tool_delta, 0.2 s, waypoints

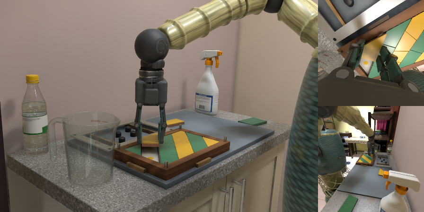R -15 268 819, 1 100 -1, 100 -1 5, 43. Camera 339, 1 23 97, 100 -3 0

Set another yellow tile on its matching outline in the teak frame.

R500500502500500500490
